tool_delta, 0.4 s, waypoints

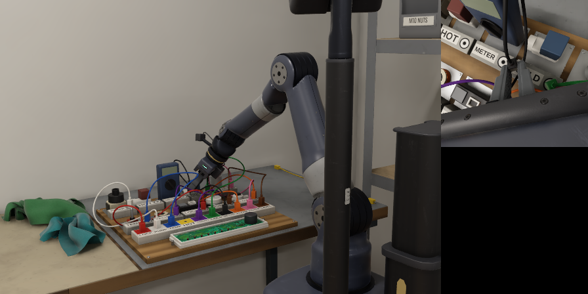R -100 481 1584, -58 79 22, 35 -1 94, 13. Base. Camera 547, -1 22 98, 100 3 0

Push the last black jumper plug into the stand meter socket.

R511483509500500500487
